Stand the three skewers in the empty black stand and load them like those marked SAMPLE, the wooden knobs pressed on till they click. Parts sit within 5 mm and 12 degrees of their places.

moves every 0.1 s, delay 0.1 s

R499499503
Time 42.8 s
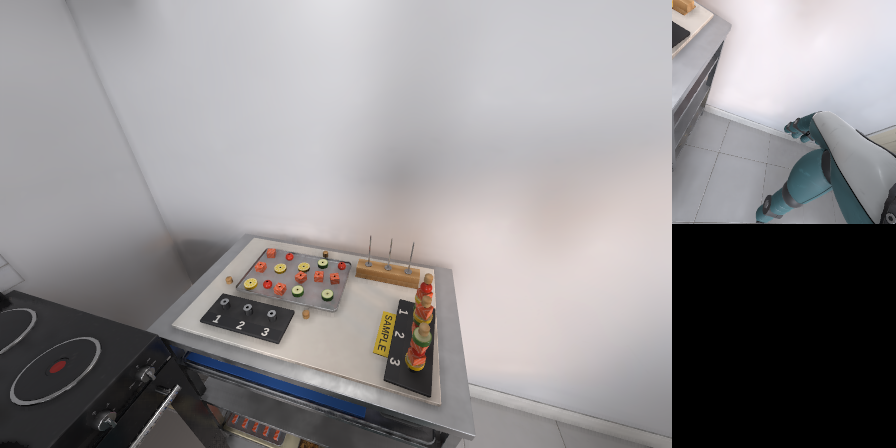C532 R610612268500600500555500584096t515488623i521606624m504606625r487607622l472604602e610545171 E533532

Rm500498500
Ri498500500m500481499r500489501l500498501
Ri496500500m500456485r500458494l502476507
Ri495500500m502445462r502437467l506446496
R498499502m502460457r503450448l507439468
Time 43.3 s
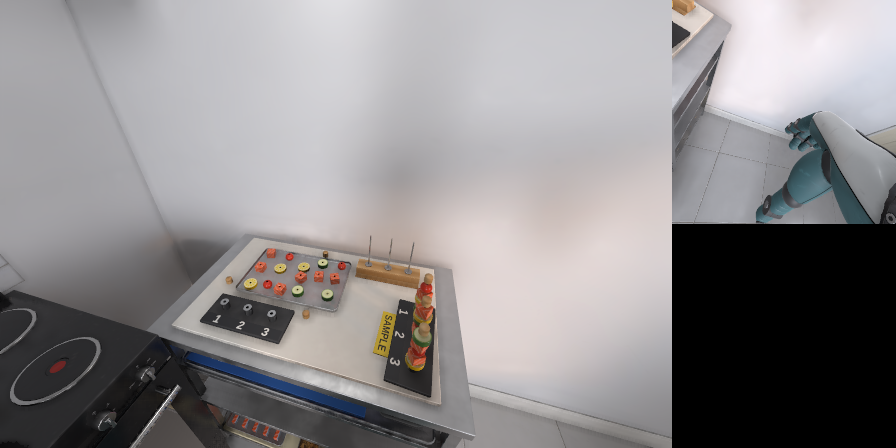C532 R610612268500600500555500584085t515488623i518605624m504571617r487576620l473588608e610545171 E533532

Ri498500500m502483470l505462455
Rm501496487l501489465
Rm500499494l500501487
Rm500500495r500501495l501500495
R499496503l501501496e501502498
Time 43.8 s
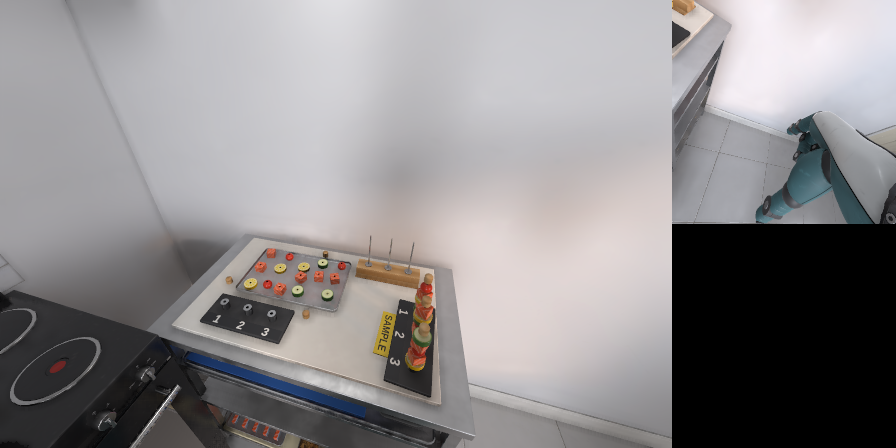C532 R610612268500600500555500584072t515488623i515605624m506543577r490539570l478538563e610544171 E533532

R499488503r500500498l501500498e500502497
R499479503r500500499l500501499e500497496
R498473502e499490497
R498473502e500490497
R498478502e500494498
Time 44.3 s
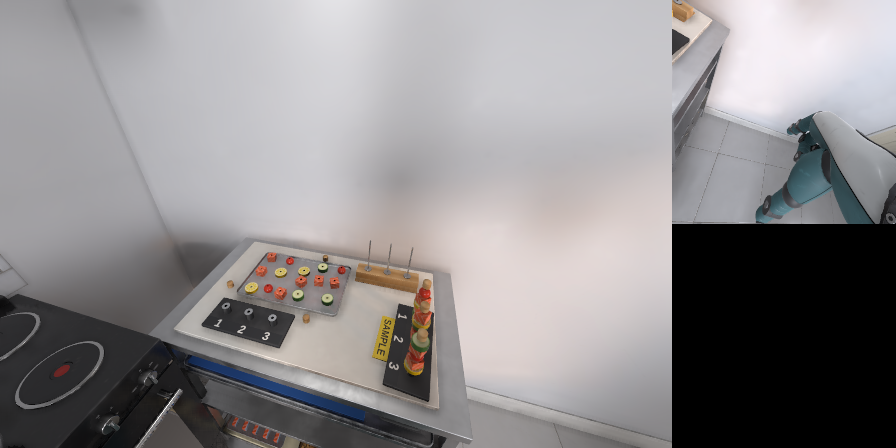C532 R611610268500600500555500584072t515488623i515606624m506544574r490540566l479539560e610549171 E533532

R499488503e500499498
hold
hold
hold
hold
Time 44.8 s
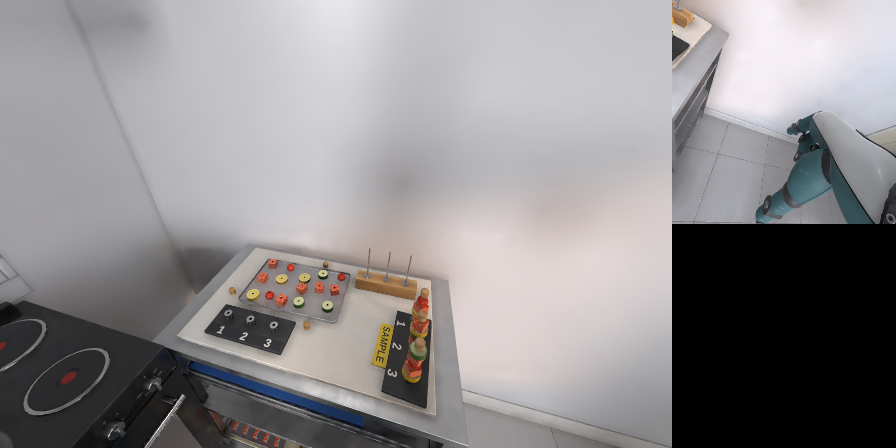C531 R611613269500600500555500584072t515488623i515606624m506544574r490540566l479539560e611555171 E533532

hold
R498498502 B500500501
B501501506
B502502514
B503502525
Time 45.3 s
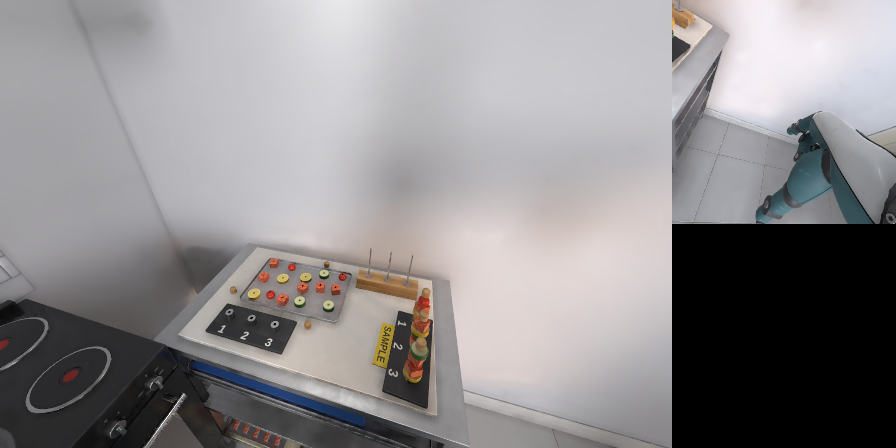C531 R611612269500600500555500584072t515488623i515606624m506544574r490540566l479539560e610553170 E533532

B503503534
B504504543
B506506551
B507507559
B507507566
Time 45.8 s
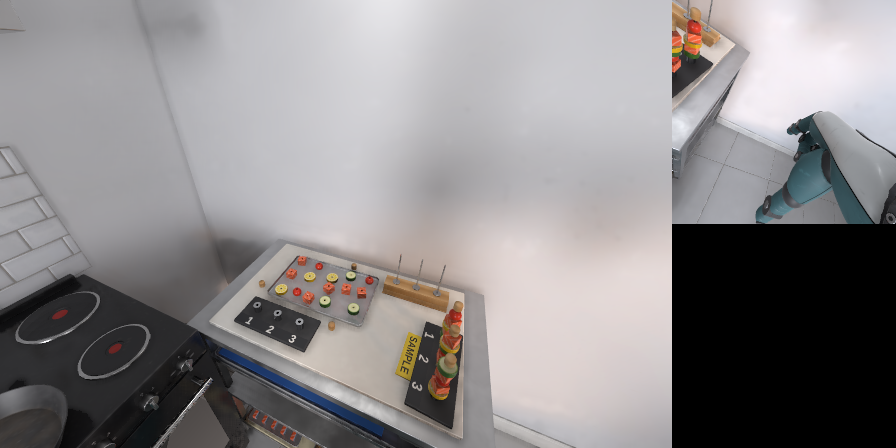C531 R611612269500600500555500584072t515488623i515606624m506544574r490540566l479539560e609553169 E533532

B507508573
B508508577
B509509581
B509509584
B509510586
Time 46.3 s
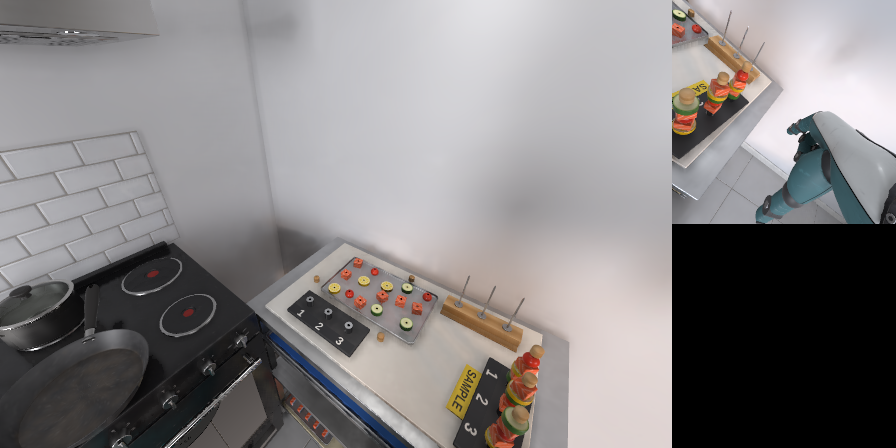C531 R611612269500600500555500584072t515488623i515606624m506544574r490540566l479539560e609553167 E533532

B509510587
B509509587
B508509585
B508509582
B508509579
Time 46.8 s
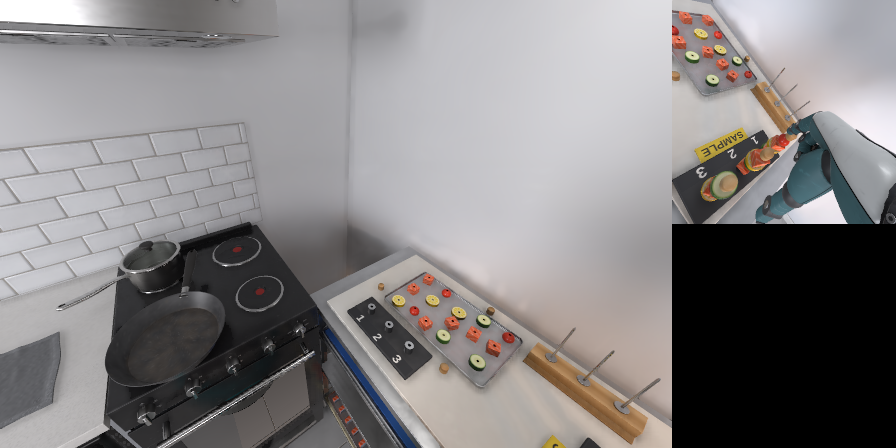C532 R611612269500600500555500584072t515488623i515606624m506544574r490540566l479539560e609553167 E533532

B508508575
B507507569
B507507563
B506506555
B505505547
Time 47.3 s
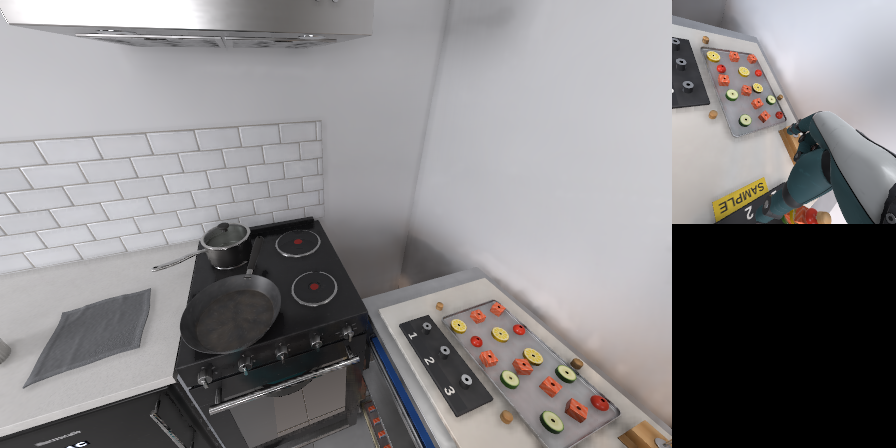C532 R611612269500600500555500584072t515488623i515606624m506544574r490540566l479539560e609553168 E533532

B504504539
B503503529
B502502520
B501501510
hold
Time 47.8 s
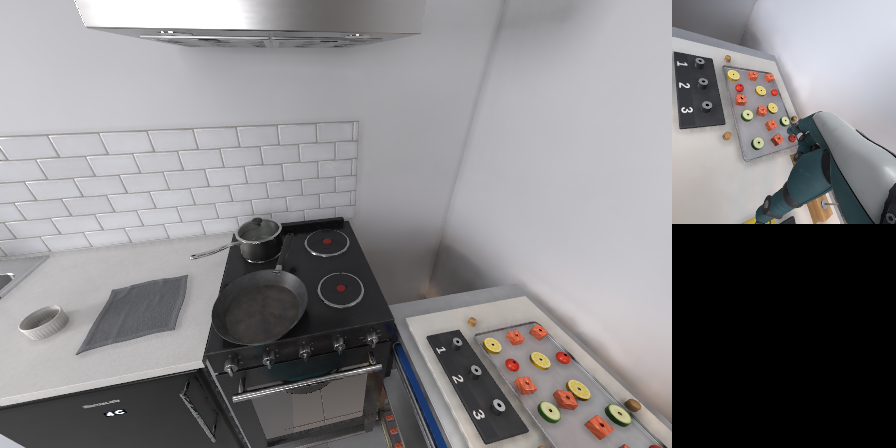C532 R611612269500600500555500584072t515488623i515606624m506544574r490540566l479539560e610553170 E533532

hold
hold
hold
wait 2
E490502
E469507
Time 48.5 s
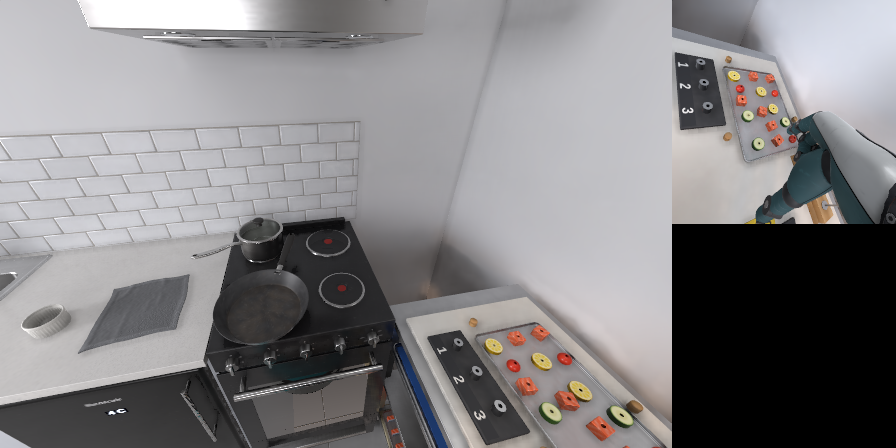C531 R611612269500600500555500584072t515488623i515606624m506544574r490540566l479539560e611553171 E533532

E437515
E403523
E374530
E353535
E342538
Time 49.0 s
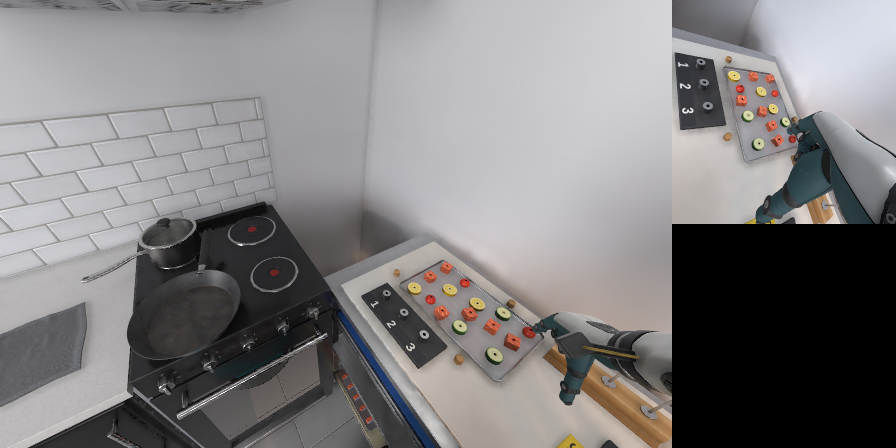C537 R586610311500600500517500598072t515488623i515606624m506544574r490540566l479539560e625551221 E510538

E341538
E353535
E375530
E405522
E441514
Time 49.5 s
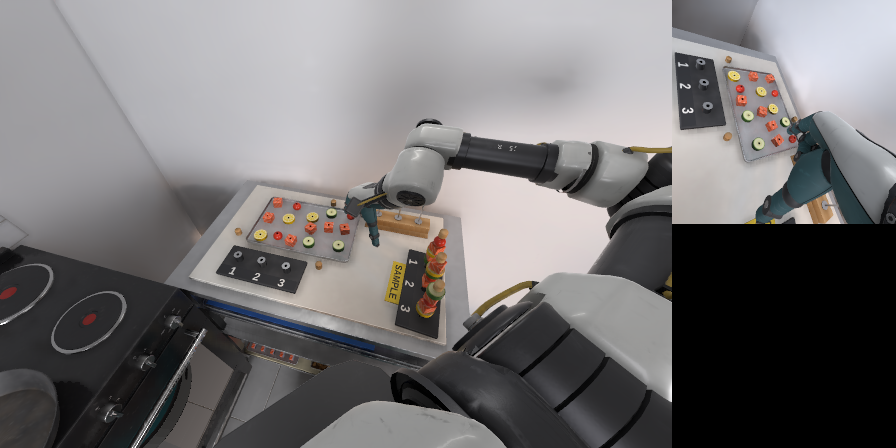C548 R507607352500600500445500583072t515488623i515606624m506544574r490540566l479539560e597548314 E466548

hold
hold
hold
hold
hold
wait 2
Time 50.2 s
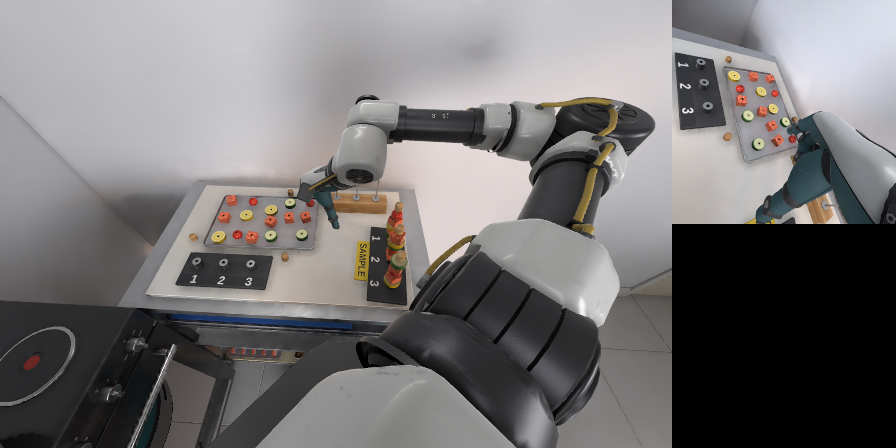C550 R489606353500600500433500574072t515488623i515606624m506544574r490540566l479539560e583547328 E457550

hold
R496499499499501501500
R494499498497502503500
R491499497495504505500
R489498496493505507500
R487497495490507509500
R486496495488508510500
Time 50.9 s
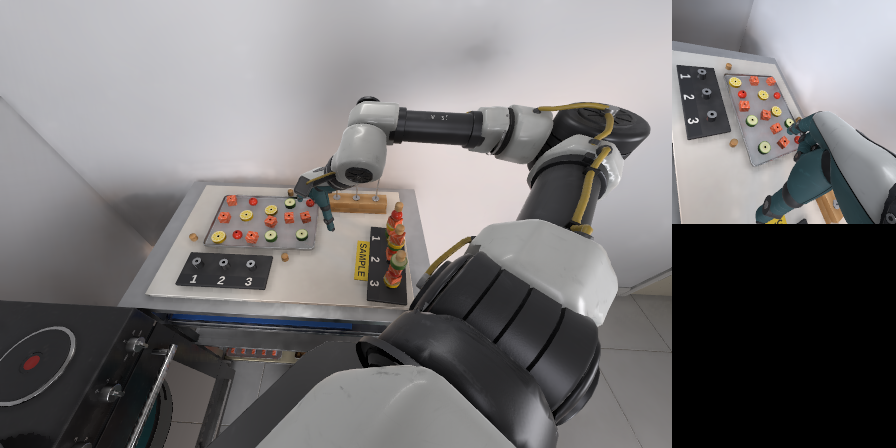C550 R486606351492599493437501577072t515488623i515606624m506544574r490540566l479539560e583549328 E457550

R483496494486510512500
R481494494485511514500
R480492495482513515500
R479490497480515517500
R477488499477517519500
